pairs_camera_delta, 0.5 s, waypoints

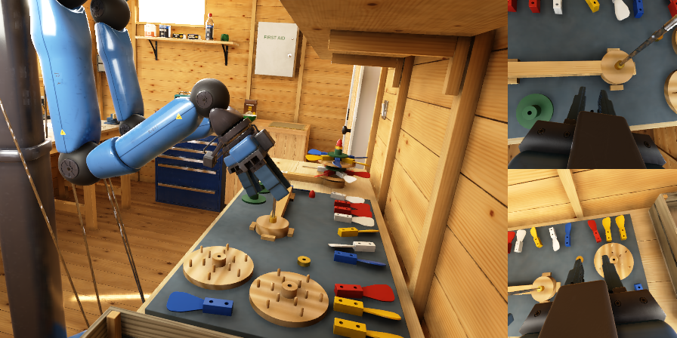R 54 39 666, 62 78 10, -16 26 -95, 36. L 1 63 996, 43 90 0, -43 20 -88, 26. Base. Camera 432, 8 -96 -27

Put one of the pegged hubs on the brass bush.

R: position x=+1 y=+1 z=+0 rotation rx=+0.0 ry=+0.0 rz=+0.1 | L: position x=+70 y=-43 z=+176 rotation rx=+3.1 ry=-9.6 rz=+2.0 | base forward=+0 left=+0 turn_left=+0.0
